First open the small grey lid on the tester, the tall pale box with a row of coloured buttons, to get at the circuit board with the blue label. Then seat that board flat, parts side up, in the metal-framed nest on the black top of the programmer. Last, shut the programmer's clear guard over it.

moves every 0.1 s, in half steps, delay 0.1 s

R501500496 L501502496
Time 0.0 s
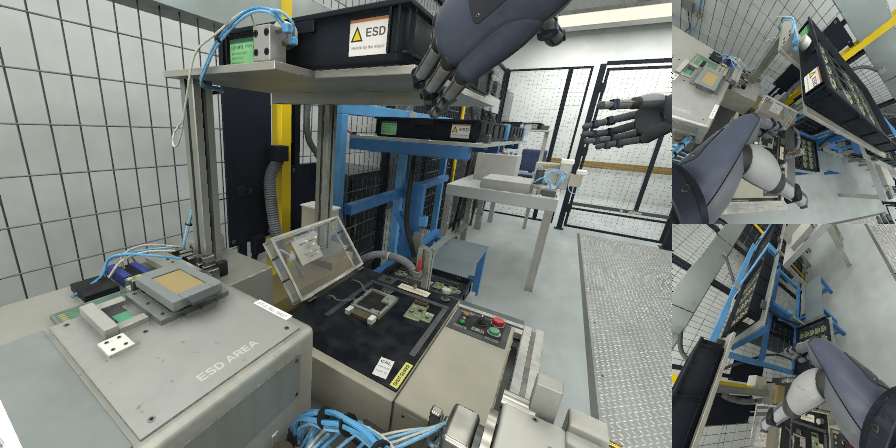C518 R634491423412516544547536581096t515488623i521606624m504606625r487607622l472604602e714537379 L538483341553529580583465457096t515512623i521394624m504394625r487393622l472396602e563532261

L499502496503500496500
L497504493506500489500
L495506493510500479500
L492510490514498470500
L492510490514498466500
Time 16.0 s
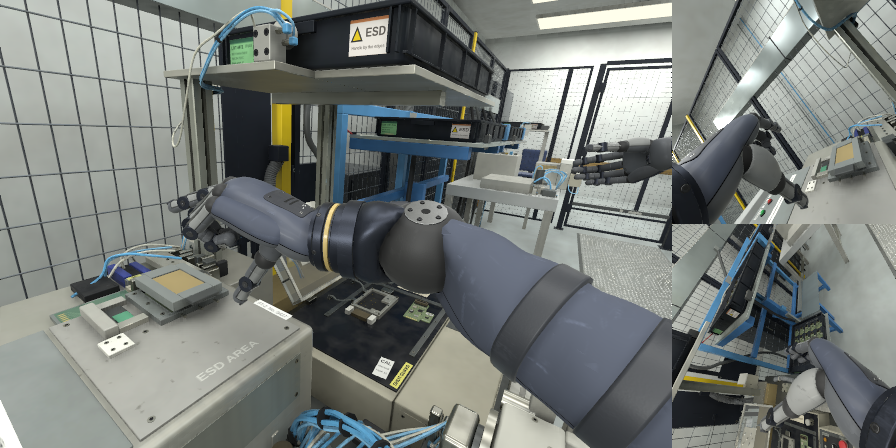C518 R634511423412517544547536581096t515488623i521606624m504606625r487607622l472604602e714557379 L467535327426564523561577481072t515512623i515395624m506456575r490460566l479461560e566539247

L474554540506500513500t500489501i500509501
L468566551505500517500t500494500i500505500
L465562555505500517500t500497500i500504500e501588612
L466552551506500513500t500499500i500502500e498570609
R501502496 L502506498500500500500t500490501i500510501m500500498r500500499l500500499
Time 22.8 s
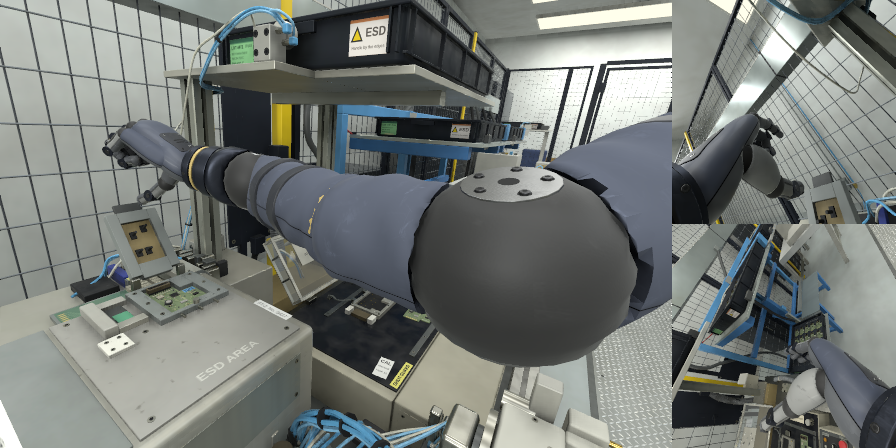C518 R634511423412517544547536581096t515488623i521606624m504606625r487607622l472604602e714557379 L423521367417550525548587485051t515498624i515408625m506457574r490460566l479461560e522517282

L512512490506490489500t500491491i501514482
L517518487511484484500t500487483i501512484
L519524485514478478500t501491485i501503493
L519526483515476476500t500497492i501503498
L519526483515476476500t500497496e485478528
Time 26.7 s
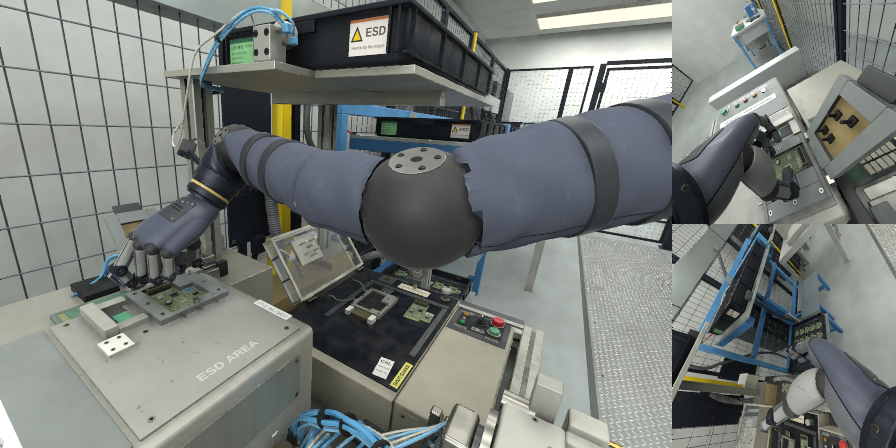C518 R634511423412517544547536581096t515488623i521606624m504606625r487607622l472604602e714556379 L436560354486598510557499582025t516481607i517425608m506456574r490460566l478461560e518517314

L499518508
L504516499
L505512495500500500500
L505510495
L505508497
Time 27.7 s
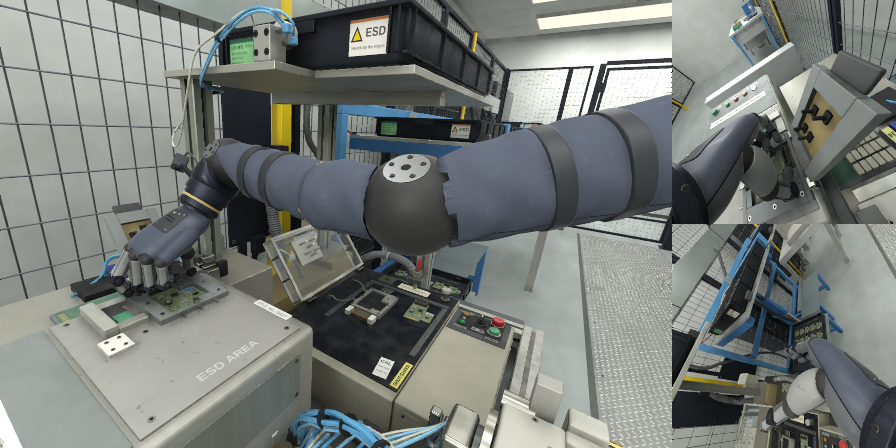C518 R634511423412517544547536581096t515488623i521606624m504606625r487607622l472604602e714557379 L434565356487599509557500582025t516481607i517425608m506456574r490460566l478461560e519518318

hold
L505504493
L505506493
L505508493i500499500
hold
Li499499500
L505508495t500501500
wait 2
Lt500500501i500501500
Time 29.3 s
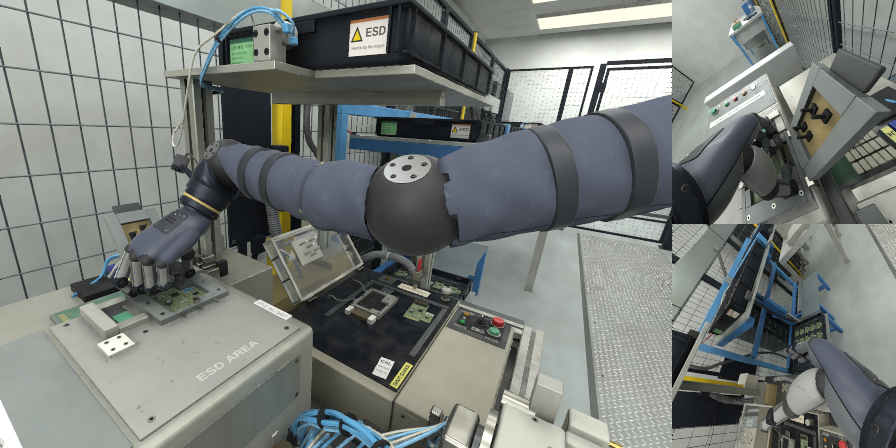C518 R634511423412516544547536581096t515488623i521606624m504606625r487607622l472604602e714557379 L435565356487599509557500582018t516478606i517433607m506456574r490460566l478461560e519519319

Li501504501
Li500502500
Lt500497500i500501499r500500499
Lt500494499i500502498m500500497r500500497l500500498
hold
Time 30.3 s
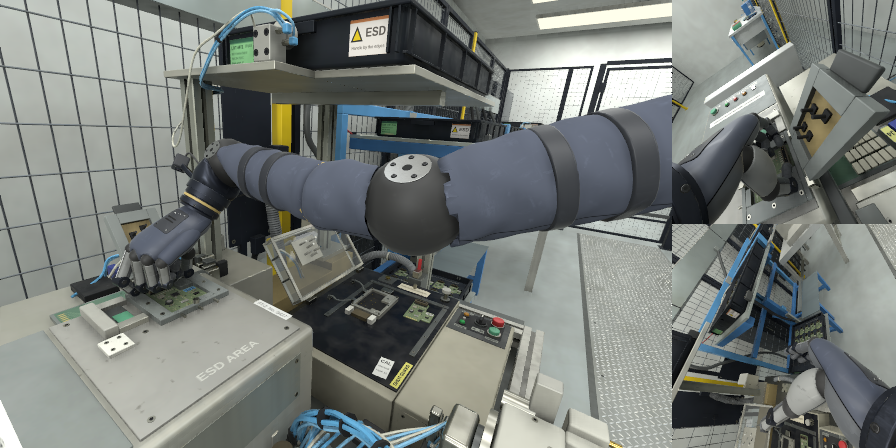C518 R634511423412516544547536581096t515488623i521606624m504606625r487607622l472604602e714557379 L435565357487599509557500582016t517476607i517433608m506456568r490460561l479460555e519519319

L503504493t500495498i501510496m500500497r500499497l500500498
L503502493
L505498493t500494498i502510496m500500497r500499498l501499498
L505494493i502509496m500499497r500499498l500499498
L505492495t499497498i501506498
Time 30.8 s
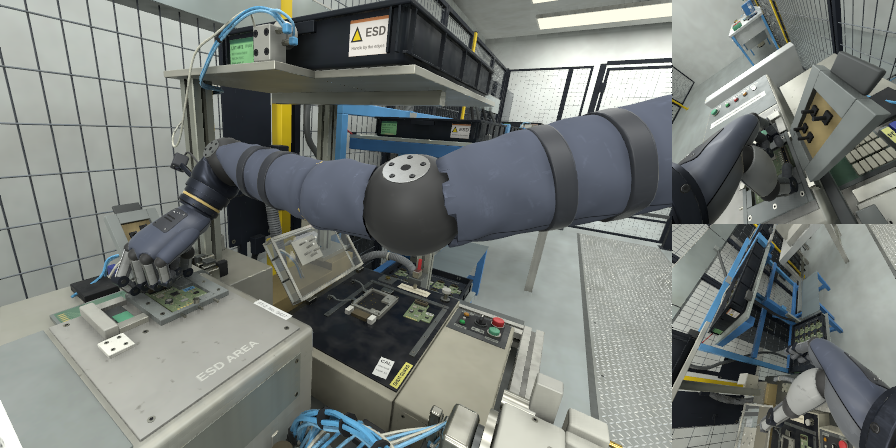C518 R634511423412517544547536581096t515488623i521606624m504606625r487607622l472604602e714557379 L434564356487599509557500582016t517476607i518434608m506456564r490459558l479459552e518518318

L505492495t500498498i501505498r500499499l500499499
L505494493m500500501
Lr500499501l500500501
Lt499499498
hold
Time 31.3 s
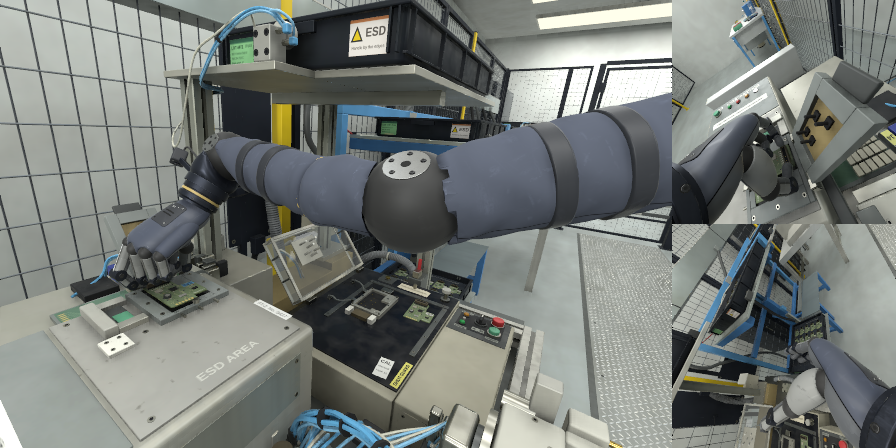C518 R634511423412517544547536581096t515488623i521606624m504606625r487607622l472604602e714557379 L434562356487599509557500582016t517476607i518434608m506455564r490458557l478459552e518518318

hold
L507500495
L505498495t500496498i501506497
L505496493i501507497r499500499l501500499
Lm500500499
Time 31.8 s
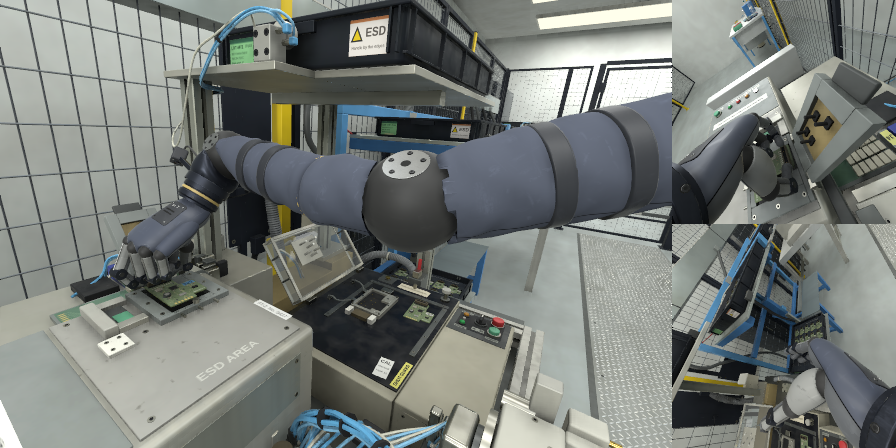C518 R634511423412517544547536580096t515488623i521606624m504606625r487607622l472604602e714557379 L434562356487599509557500582016t517476607i518433608m506455564r490458558l478459552e518517318

L505500493r500499498
Ll500499499
hold
L505502495
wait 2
Le499490516
Le496480511
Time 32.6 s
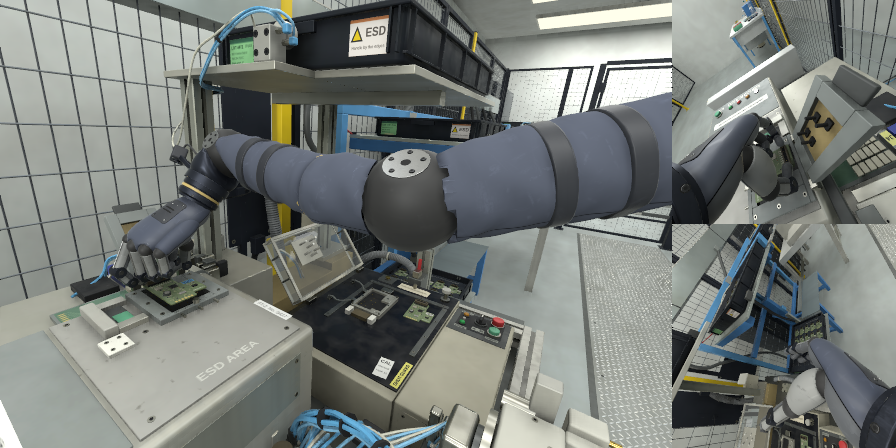C518 R634511423412517544547536581096t515488623i521606624m504606625r487607622l472604602e714557379 L435562357488599509557500582016t517476607i518433608m506455563r490457556l478458551e518516318

Lt499496498i501508497e496478511
Lm500499499e497482514
Le497484516
L503500494e498484520
Li501507497e500486520
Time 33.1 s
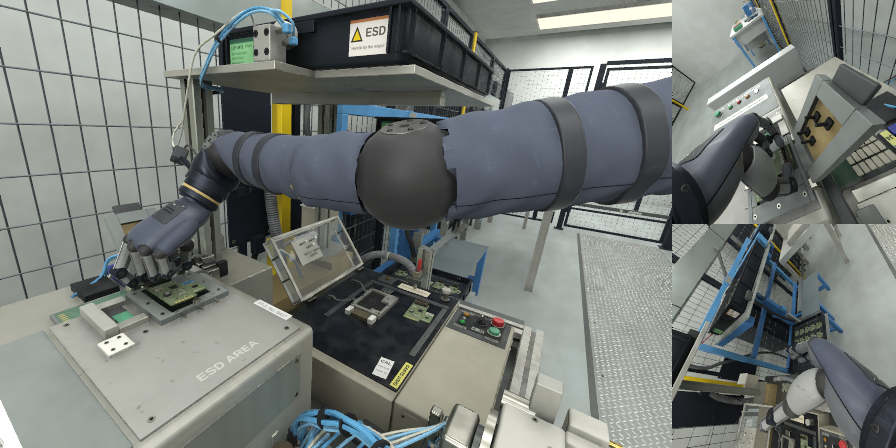C518 R634511423412517544547536581096t515488623i521606624m504606625r487607622l472604602e714557379 L434562356487599509557500582017t517476607i518433608m506455562r490457556l478458551e516509315

Le500488520
hold
L505500497e501492525
Le501488525
L503500496
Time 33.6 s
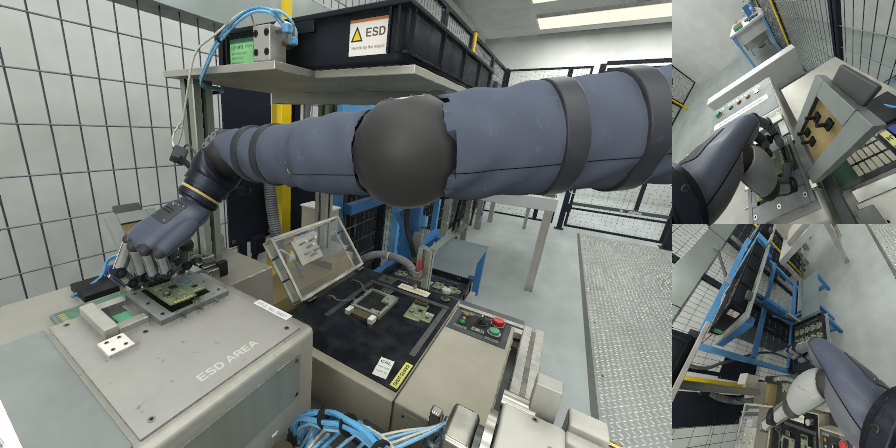C518 R634511423412517544547536581096t515488623i521606624m504606625r487607622l472604602e714556379 L434562357487599509557500582017t517476607i518433608m506454562r490457556l478458551e515504315

hold
hold
L509494494
L519488495500502500500
L538484505500510500500
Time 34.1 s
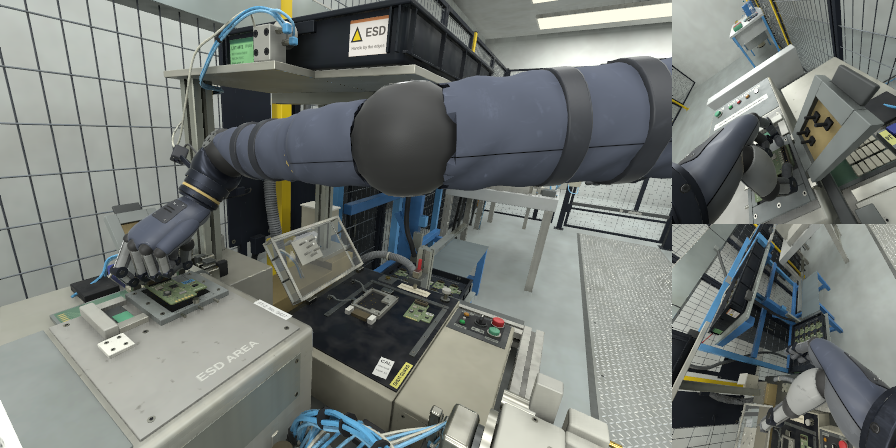C518 R634511423412517544547536580096t515488623i521606624m504606625r487607622l472604602e714556379 L435560357487599509557500582017t517476607i518433608m506454562r490457556l478458551e515503313

L556484517502518500500
L568490527502526500500t500496497i501508497
L575496534500530500500t500494497i501509496
L577500537500532498500t500493496i501510495
L575502536500532498500t500492496i502512495
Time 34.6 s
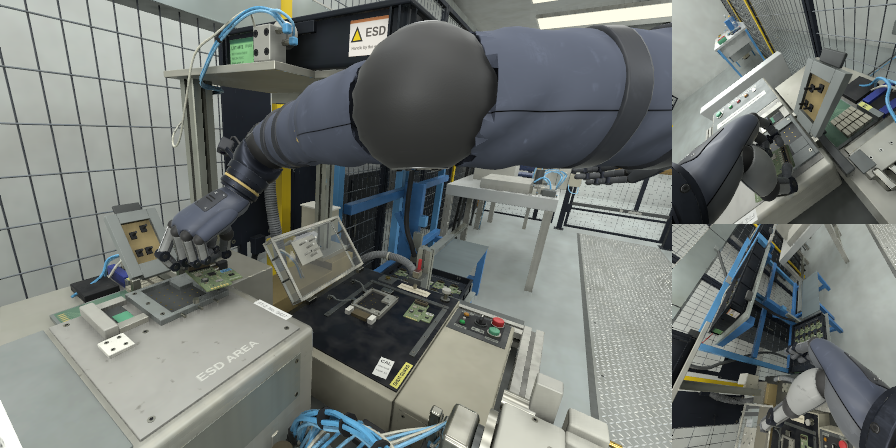C518 R634511423412517544547536581096t515488623i521606624m504606625r487607622l472604602e714556379 L452557364489599512573500568017t517476607i518433608m506454562r490457556l478458551e514495301

L575502536500534500500t500490495i502513494
L574502538500534500500t500489495i502514494
L570506538500534498500t500491495i502512494
L568512539500534498500t500495497i502509497
L564516538500536498500t499496497i501507497
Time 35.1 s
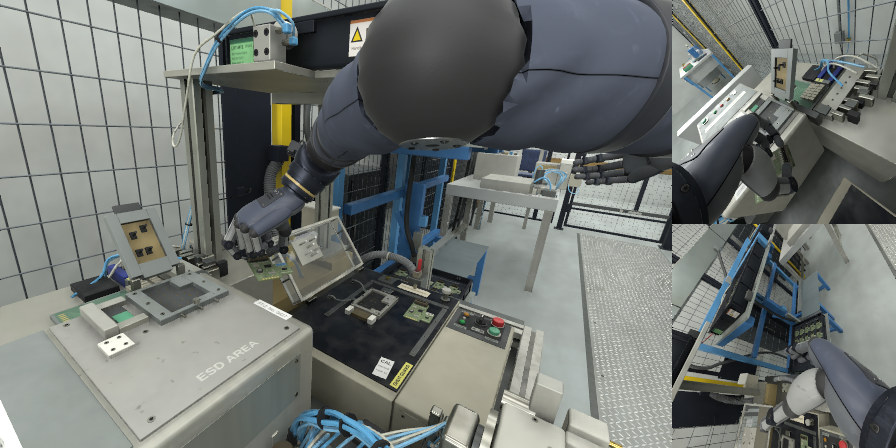C518 R634511423412517544547536581096t515488623i521606624m504606625r487607622l472604602e714556379 L472558376494599514591500541017t517476607i517433608m506454562r490457556l478458551e514493298

L562516540500536500500
L560516540502534500500
L560518540502534498500
L560520538500536498500
L558520537500536500500
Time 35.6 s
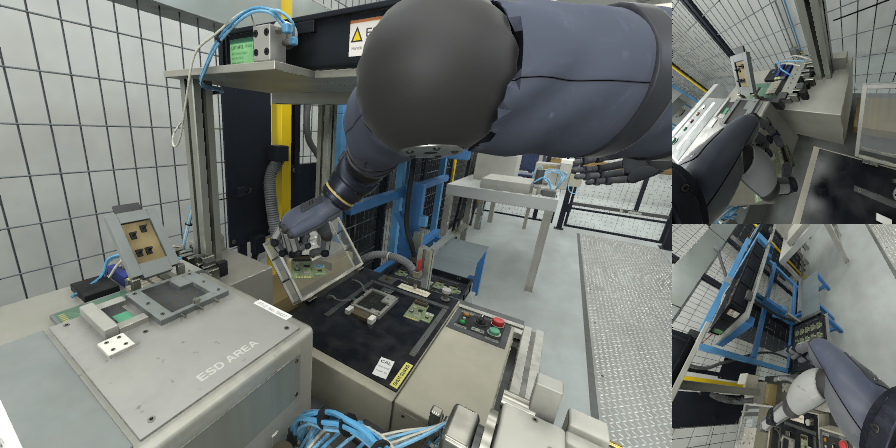C518 R634511423412517544547536581096t515488623i521606624m504606625r487607622l472604602e714556379 L489563388499599516600500508017t517475607i517433609m506454562r490457556l478458551e514495301

L558524539502534500500
L559530542502534500500
L557538543500534500500e502540545
L555546543500534500500e503540547
L553550544502530500500e505544548
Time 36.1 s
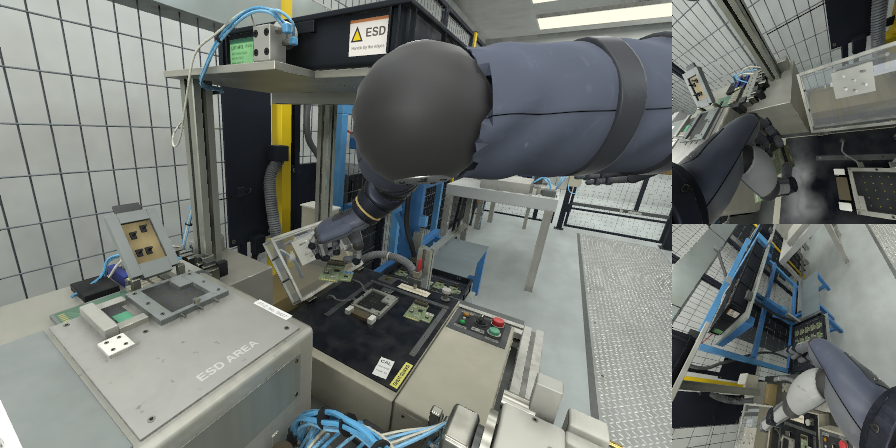C518 R634511423412517544547536580096t515488623i521606624m504606625r487607622l472604602e714556379 L505571400504599515597500475017t517475607i517433609m506454562r490457556l478458551e514502307

L552554540500528500500i502508496
L548554539500528500500
L546554539502526500500i501508497
L540546534502522500500t499495497i501509496
L534538527500518500500t500494497i502510496
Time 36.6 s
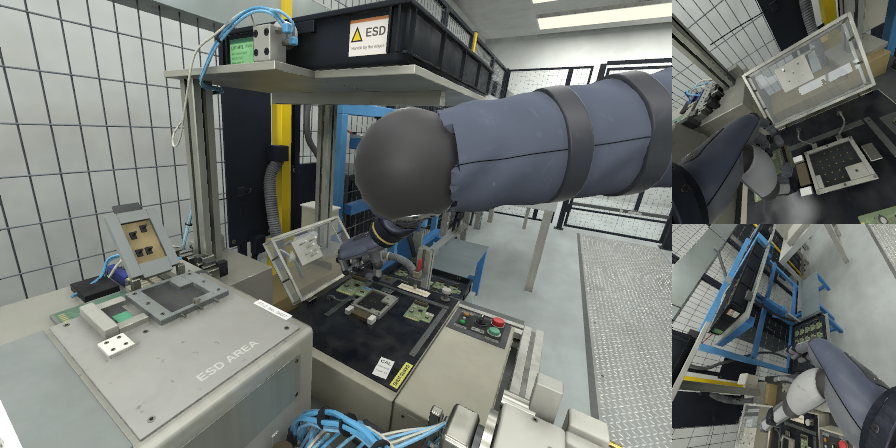C518 R634511423412517544547536580096t515488623i521606624m504606625r487607622l472604602e714557379 L518586412508599513587500450016t517475607i517433609m506454562r490457556l478458551e517512317

L523528519500514500500t500495497i502509496
L516518511502510500500t500497498i501508497
L509510504
hold
hold
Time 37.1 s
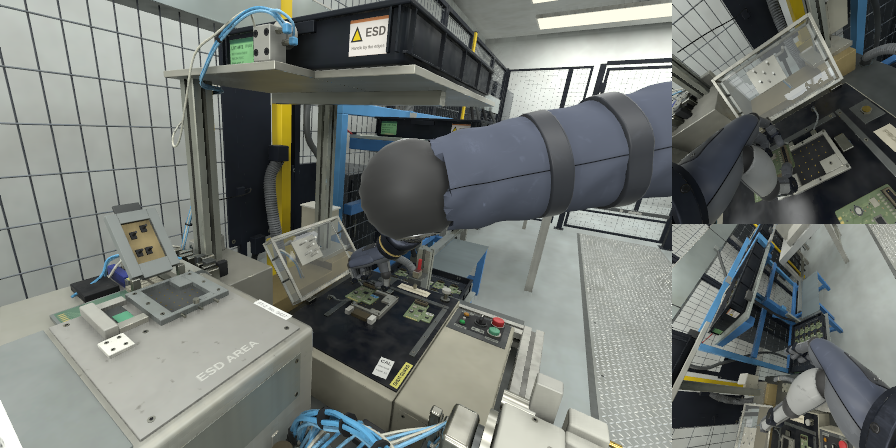C518 R634511423412517544547536581096t515488623i521606624m504606625r487607622l472604602e714557379 L523591416509599513582500442017t517475607i517433609m506454562r490457556l478458551e518515320

hold
hold
hold
L499498496
hold
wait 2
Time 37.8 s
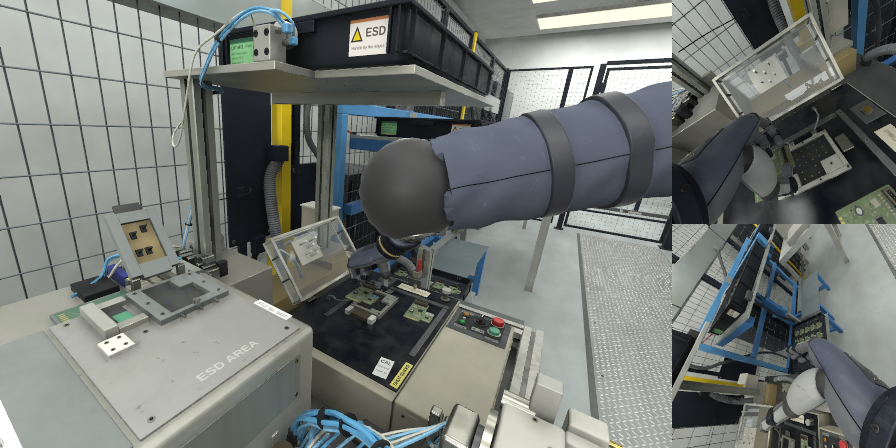C518 R634511423412517544547536581096t515488623i521606624m504606625r487607622l472604602e714557379 L523591416509599513582500442017t517475607i517433609m506454562r490457556l478458551e518515319

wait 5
L505506507
L511512516
L517520528
L524524537
L525526539500498500500
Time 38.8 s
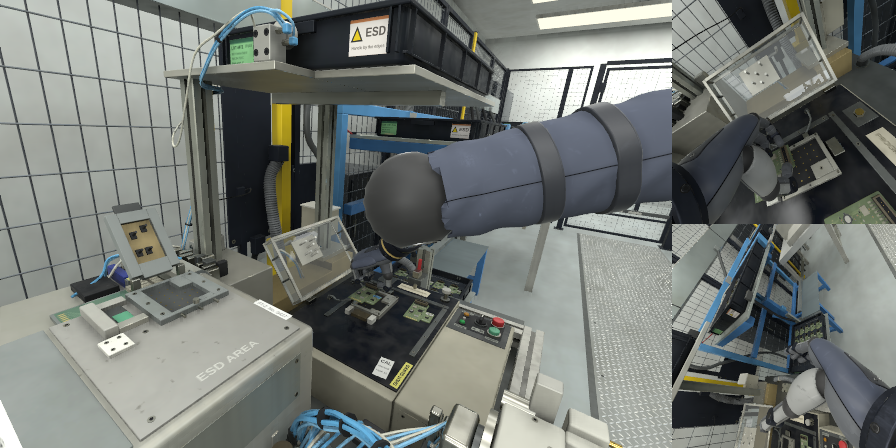C518 R634511423412517544547536580096t515488623i521606624m504606625r487607622l472604602e714557379 L526595423509599513582500442017t517475607i517433609m506454562r490457556l478458551e520520325

L524524537
L518524526
L512522514
L505518505
L504514501e512508523
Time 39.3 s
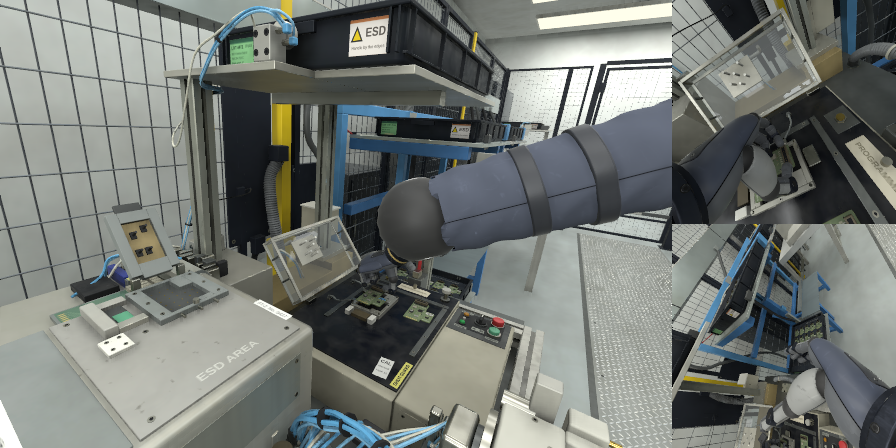C518 R634511423412517544547536580096t515488623i521606624m504606625r487607622l472604602e714557379 L530601430509599513582500443017t517475607i517433609m506454562r490457556l478458551e525526333

hold
hold
Lt498497497
hold
hold
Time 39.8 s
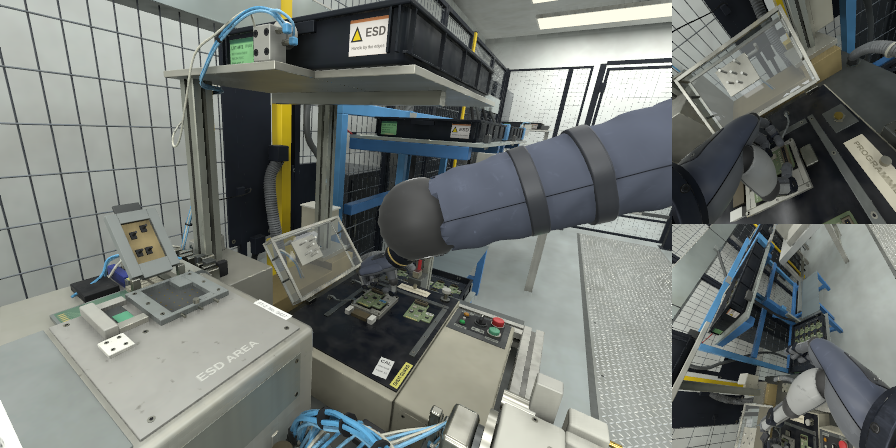C518 R634511423412517544547536581096t515488623i521606624m504606625r487607622l472604602e714557379 L530602430509599513582500443016t516475607i517433609m506454562r490457556l478458551e525526333

L501504496502498500500
L501506496
L501508496
L500508498
L500508498
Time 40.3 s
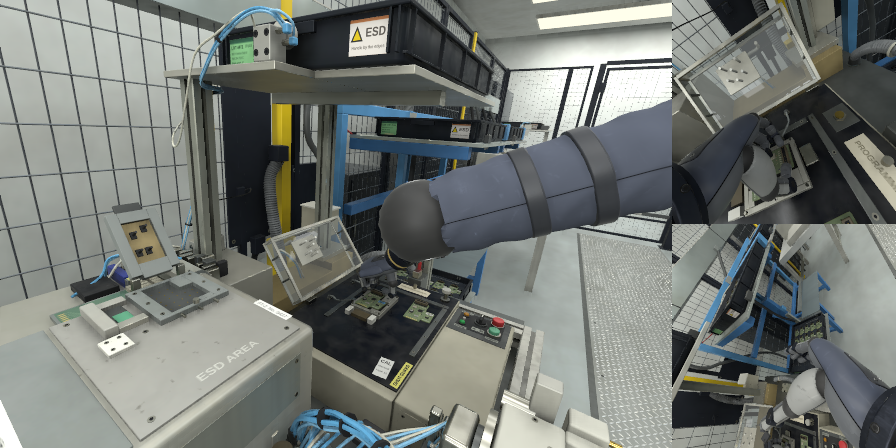C518 R634511423412517544547536581096t515488623i521606624m504606625r487607622l472604602e714557379 L530603430509599514583500444016t516475607i517433609m506454562r490457556l478458551e525527333

L500508498
hold
Lt500495498i502509496
Lt500496498
Lt500495498i502510496
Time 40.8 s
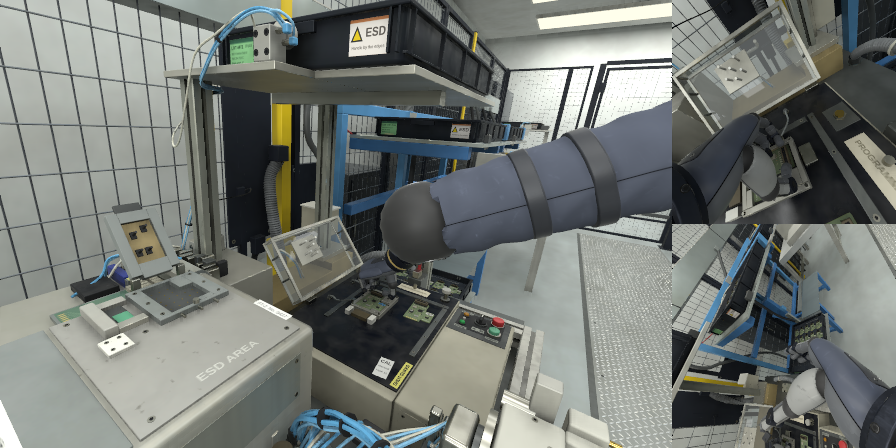C518 R634511422412517544547536581096t515488623i521606624m504606625r487607622l472604602e714557379 L530604430509599514583501444017t517475607i518433609m506454562r490457556l478458551e525527333

Li501508497
Lt500498499i500503499
Lt500501500i500499500
Lt500503500i500498500
Lt499505501i499496500
Lt499505500i499495500
Lt499506500i499492499m500501505r500502503l501502502
Lt499505499i499494499m500501506r500501503l500501503
Lt499504500i499497500m500500506r500502507l500501504
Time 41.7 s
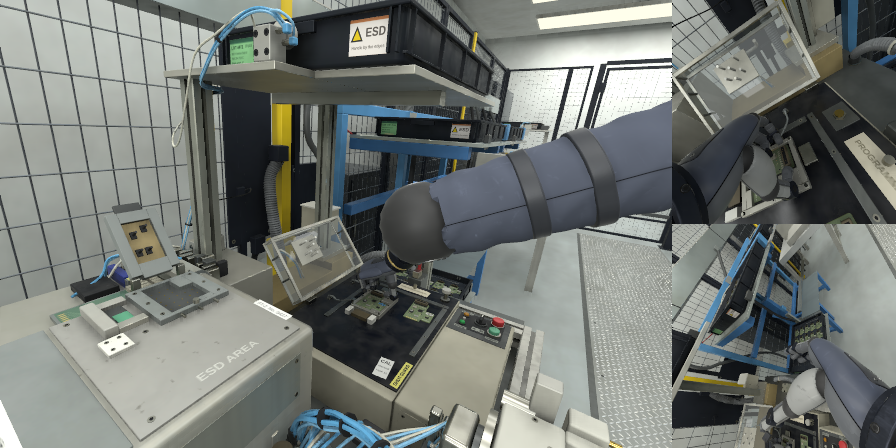C518 R634511423412517544547536581096t515488623i521606624m504606625r487607622l472604602e714557379 L530604430509599514583500444026t516482607i517426608m506455565r490458557l479459552e526527333

Lt500503500m500500506r500501504l500501503
Li500501500m500501505l501503504
L503496496m500501504r500500502l501502503
L501488496t501501499l500500503
L497472495t501498500m500500501r500500502l500500502
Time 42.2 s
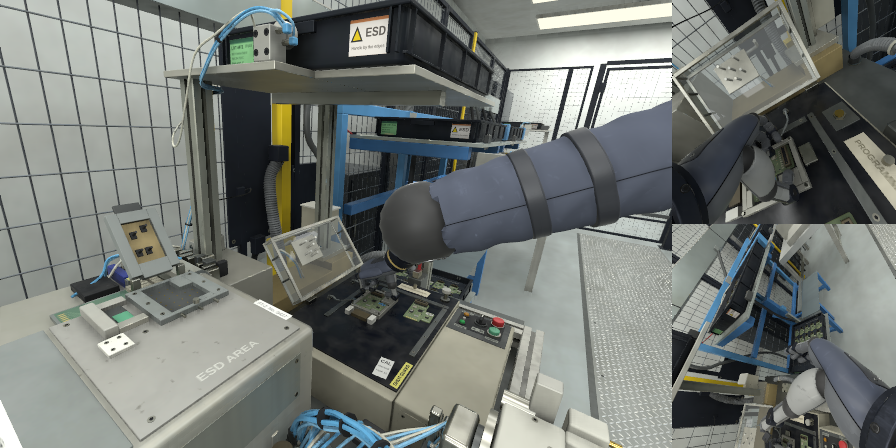C518 R634511423412517544547536581096t515488623i521606624m504606625r487607622l472604602e714557379 L531603429509599514583500444029t515485607i516425608m506456573r490459563l479462558e525526333

L494460489t501497500m500500501r500500502l500500501
L480454476t500498500l500500501
L465454467
L460460464r500501501
L463468467
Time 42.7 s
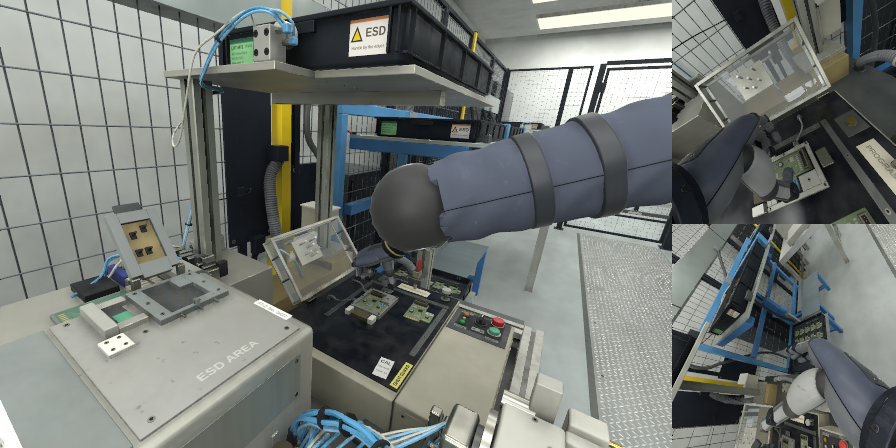C518 R634511423412516544547536581096t515488623i521606624m504606625r487607622l472604602e714557379 L525592424509599514583501444026t516482607i516425608m506456574r490459565l478461560e520519325

L478482478
hold
hold
hold
hold
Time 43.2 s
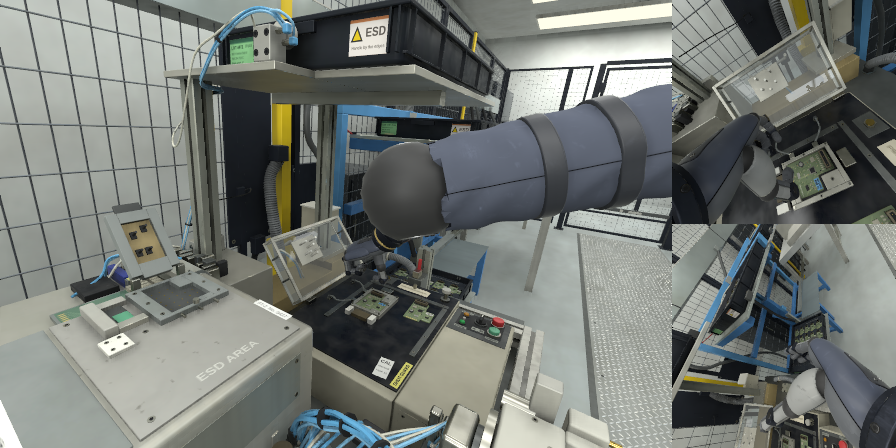C518 R634511423412517544547536580096t515488623i521606624m504606625r487607622l472604602e714557379 L521589421509599514583500444026t516482607i516425608m506456574r490460566l478461560e518516322

Lt501501503i500497505m500500504r500500501
Lt502509512i500487514m499499520r500502511l501501504
Lt502519516i502476516m498472544r498488541l501500525
Lt498526512i503475509m498446544r496454554l497476546
Lt499520505i505485503m499447528r496436541l492441539
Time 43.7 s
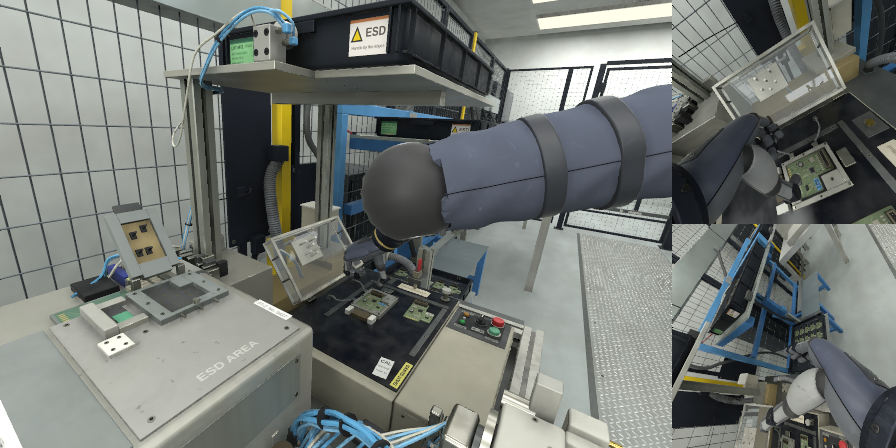C518 R634511423412517544547536580096t515488623i521606624m504606625r487607622l472604602e714557379 L521589421509599514583500444069t518500623i518400624m504433618r488449608l479461587e518516322

Lt499512500m500463507r499446514l492437516
Lt499505499i502498500m500483500l496462498
Lr501490498l500484494
hold
hold
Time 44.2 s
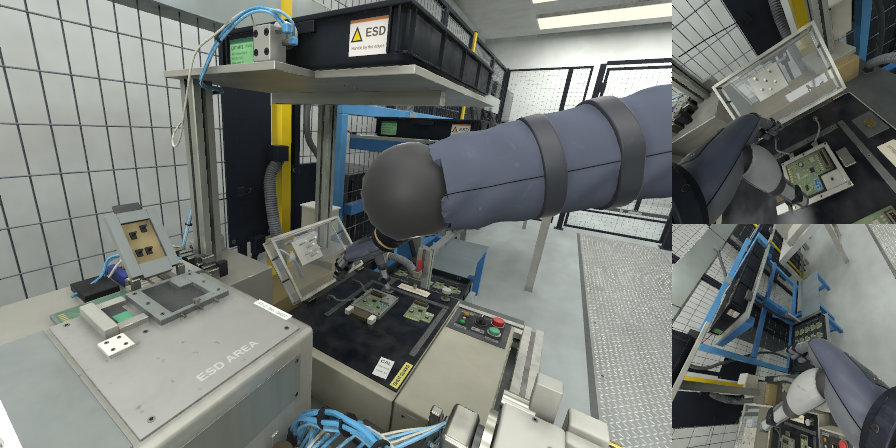C518 R634511423412517544547536581096t515488623i521606624m504606625r487607622l472604602e714557379 L521589421509599514583500444096t516512623i521394624m504394625r487394622l472396603e518516322

L487484502501500506500t499491501i500504501m500505500r500504500l500502501
L472466507501500514500t500483501i500512501m500512500r500512500l500509504
L457446514504498521500t500484501i500513501m500512500r500512500l500508504
L446432518505498525500t500487500i500512500m500512500r500511500
L439426519505500527500i500510500m500511500r500511500l500507503e501486525
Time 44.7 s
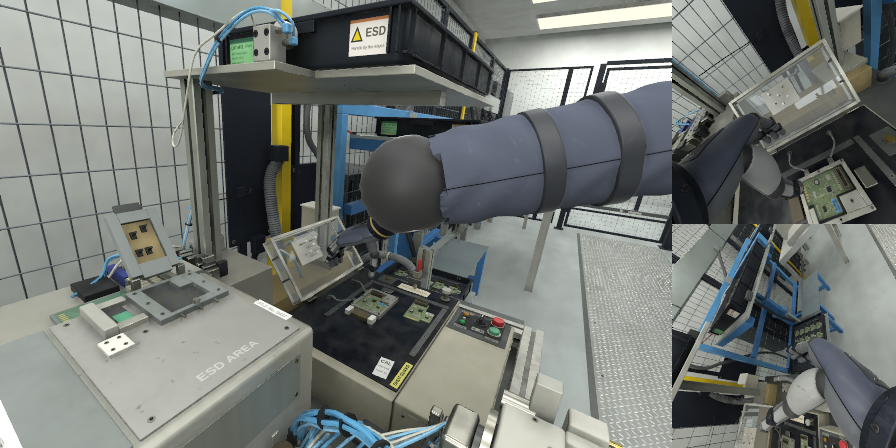C518 R634511423412517544547536581096t515488623i521606624m504606625r487607622l472604602e714557379 L511578424494599516582514444072t515495624i521408625m504407625r488407622l472404606e518514322

L439428519505500527500t500488500i500505500m500503500r500507500l500507503
L435434522505498527500t500499500i500502500m500502500r500502500l500507502
L428448527504498523500i500502500m500502500r500501500
L420472536505500517500l500501500
L415498539504500511500r500502500l501500500
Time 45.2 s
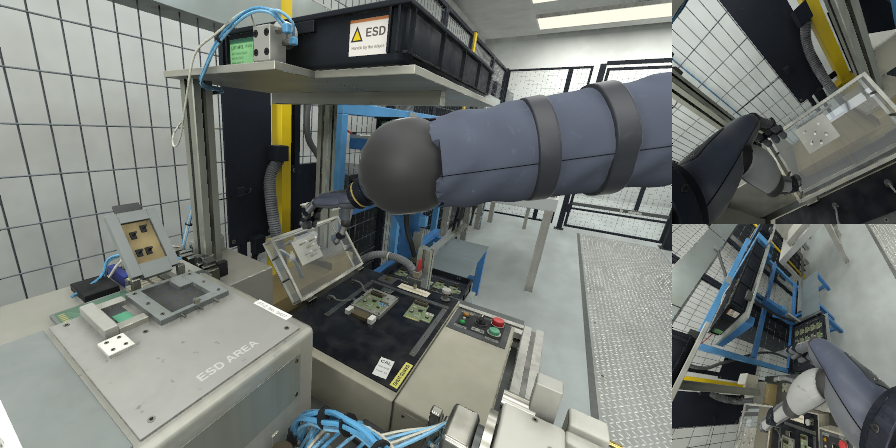C518 R634511422412517544547536580096t515488623i521606624m504606625r487607622l472604602e714556379 L490562432473594520577534446061t515491624i521415625m504414625r488414622l472412609e518511326

L419516540503500507500m500501500
L428526537503500505500l500501500
L450536527
L471544515
L484548507
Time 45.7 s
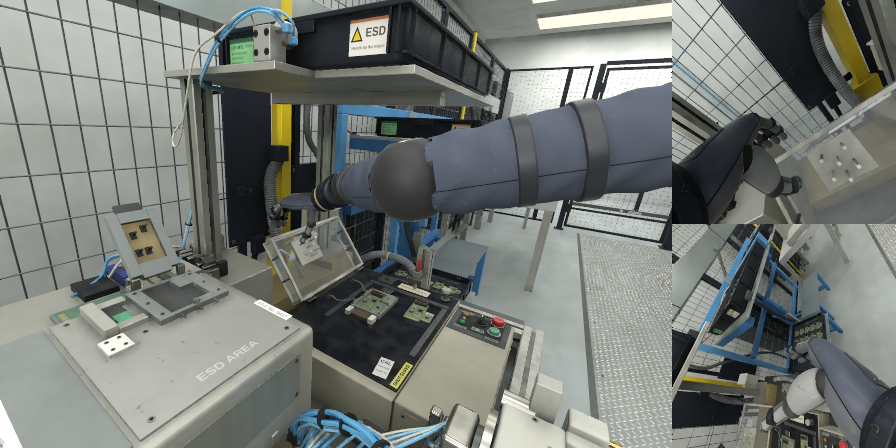C518 R634511423412517544547536580096t515488623i521606624m504606625r487607622l472604602e714556379 L473569442470593521576537446061t515491624i521415625m504415625r488415622l472413609e523516337

L489544506e530522548
L493536505e528516546
L495526503
L498516498
hold
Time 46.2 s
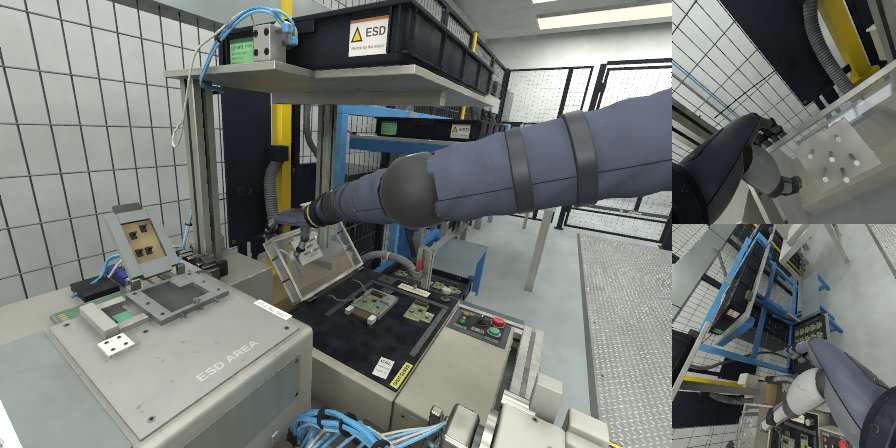C518 R634511423412517544547536580096t515488623i521606624m504606625r487607622l472604602e714556379 L470578444469593521576537446061t515491624i521415625m504415625r488415622l472413609e526520343

hold
hold
hold
L513494486502500502500
L523486474503500505500
L529474465507500507500
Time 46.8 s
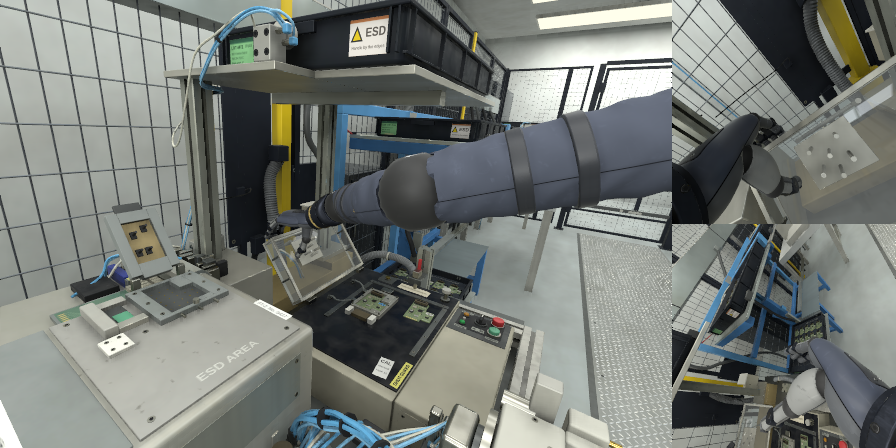C518 R634511423412517544547536580096t515488623i521606624m504606625r487607622l472604602e714556379 L473577441467592522575539447062t515491624i521415625m504415625r488414622l472413609e524519338

L534462458508500510500
L546458448508498512500
L557460444508500512500i500502500r500503500
L567470445510500512500i500503500m500502500
L571480446512500514500m500501500
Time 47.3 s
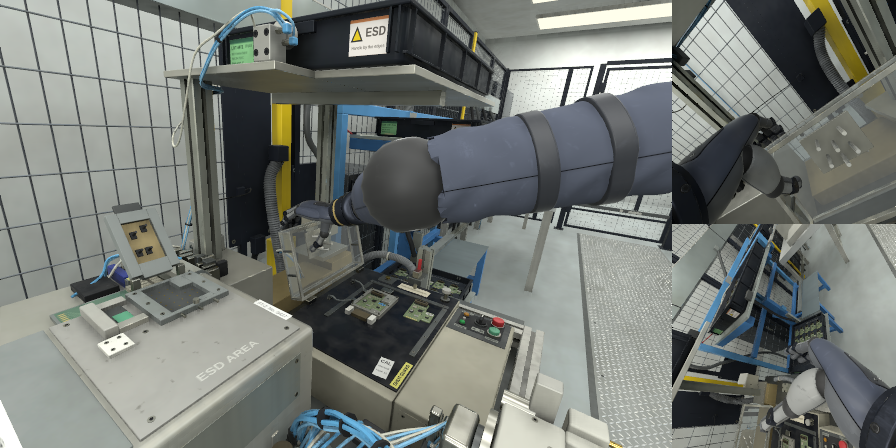C518 R634511423412517544547536581096t515488623i521606624m504606625r487607622l472604602e714556379 L486566429457585530570552451062t515491624i521414625m504415625r488413622l472413609e518514322

L573494446510500514500r500503499
L573504446510500514500e500506490
L566508451510500514500i500502500e504512503
L557510458510498514500i500501500
L552518461510498512500i500499500
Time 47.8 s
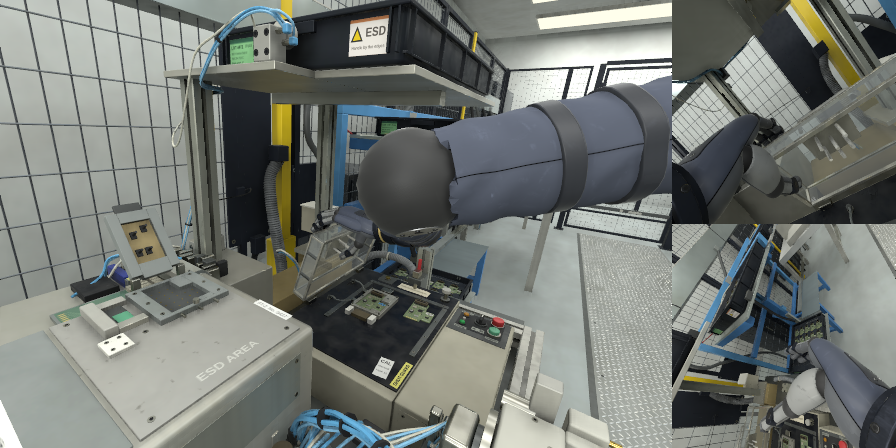C518 R634511423412517544547536581096t515488623i521606624m504606625r487607622l472604602e714557379 L503565416446575538561566457060t515491624i521417625m504415625r488416621l472413609e517514315

L552526461508500512500r500500501
L550534462508500512500r500499501
L547540464506500511500
L545546468506500509500
L540550471506500509500
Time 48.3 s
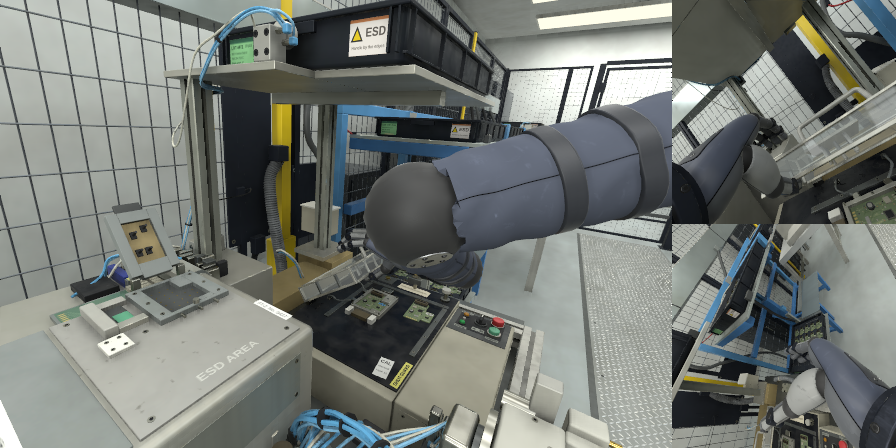C518 R634511423412517544547536581096t515488623i521606624m504606625r487607622l472604602e714557379 L517574407439566543554575462062t515493624i521416625m504415625r488415622l472413609e520522316

L533554476t500498500
L526554480502500502500e522540522
L519550483502500502500t500497500e520536522
L515548486502500502500e521536518
L510542490502500502500
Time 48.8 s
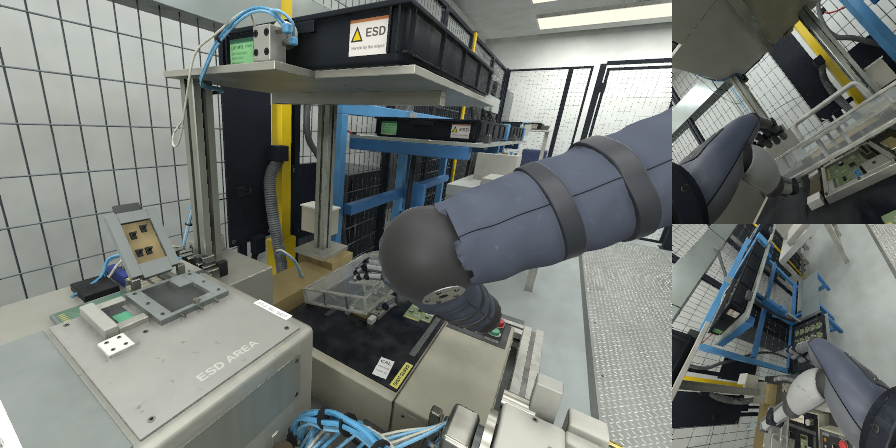C518 R634511423412517544547536580096t515488623i521606624m504606625r487607622l472604602e714557379 L523588403436562545551578464062t515492624i521416625m504415625r488415622l472413609e525532318

L507534493
L505528495t500496500
L505520495500500500500
L510510492t500496501
L512502490
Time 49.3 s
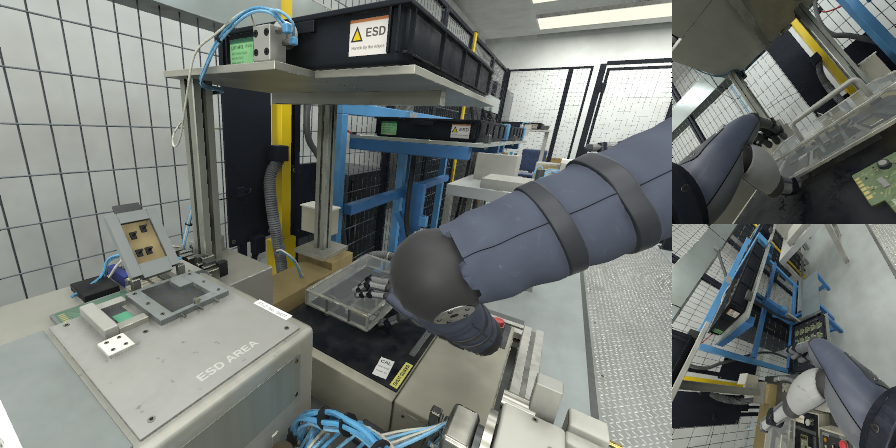C518 R634511423412517544547536580096t515488623i521606624m504606625r487607622l472604602e714557379 L525595402436561545550579464061t515491624i521416625m504415625r488415622l472413609e527537319

Lt500497500
hold
Lt500501500
hold
L503500496t500506500i500496500m500497500r500496500l500497500
L508492491t500513500i500488500m500488500r500488500l500491497
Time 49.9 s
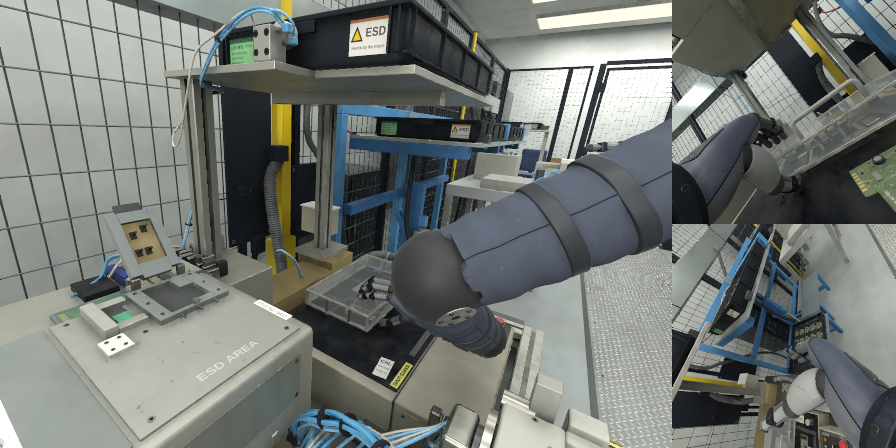C518 R634511423412517544547536580096t515488623i521606624m504606625r487607622l472604602e714557379 L526595401436562545550579464060t515490625i521415625m504415625r488415622l472413609e527537319

L515482486498500498500t500514500i500487500m500487500r500487500l500490496
L519460485497500495500m500490500l500493497
L519440485494500491500
L514424488492500488500e474452497
L510418492490500486500l500498499
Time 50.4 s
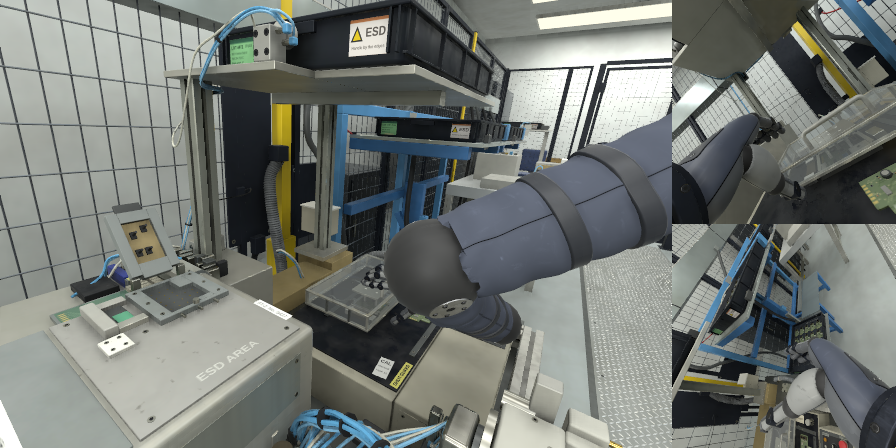C518 R634511423412517544547536581096t515488623i521606624m504606625r487607622l472604602e714557379 L530584398439567543554574461088t515505625i521402625m504402625r488402622l472402606e522529316

L507422493490500486500
L507432495492500488500
L505448497493500493500
L503466496495500495500
L501484496
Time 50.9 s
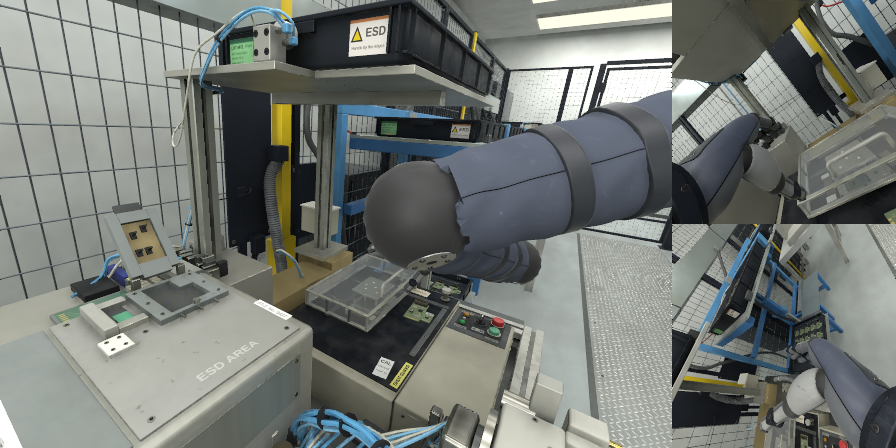C518 R634511423412517544547536581096t515488623i521606624m504606625r487607622l472604602e714557379 L532566397447576537562565456088t515505625i521402625m504401625r488401622l472402606e518518313

hold
hold
hold
hold
hold
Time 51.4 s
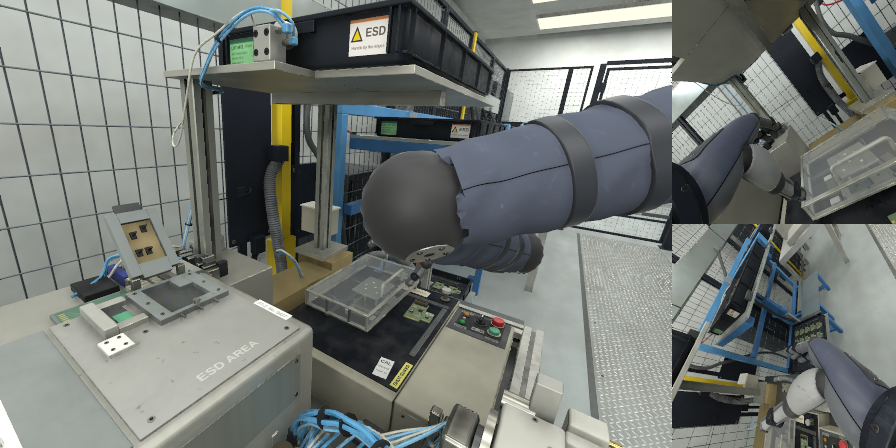C518 R634511423412517544547536581096t515488623i521606624m504606625r487607622l472604602e714557379 L532565397447577537562564456088t515505625i521402625m504401625r488401622l472402606e518517313

hold
L500502498
hold
hold
hold
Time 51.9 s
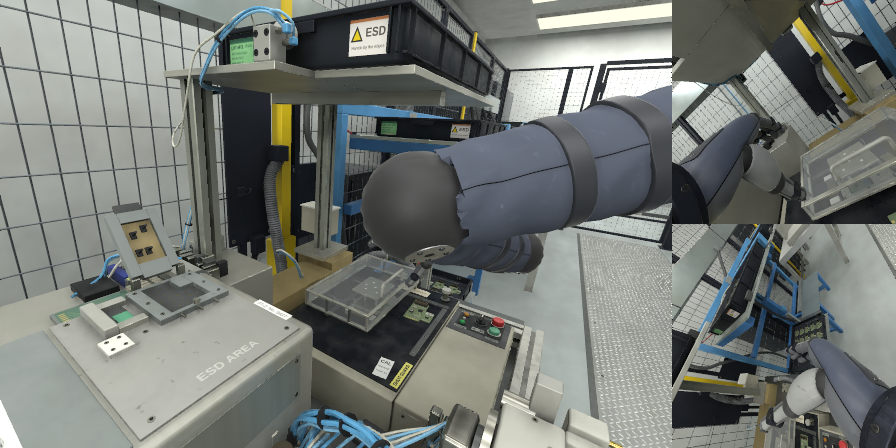C518 R634511423412517544547536581096t515488623i521606624m504606625r487607622l472604602e714557379 L532565397447576537562564456088t515505625i521402625m504401625r488401622l472402606e518518313

done
